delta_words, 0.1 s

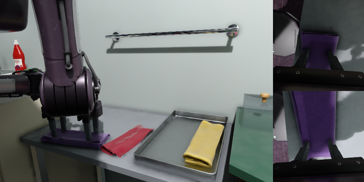R -187 350 730, 0 100 0, 28 0 96, 50. L -336 351 775, 0 100 0, 28 0 96, 50. Base. Camera 1104, -1 25 97, 100 4 0

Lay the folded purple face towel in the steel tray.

R down 3 away 1 tipaway 0 L down 2 B500500500
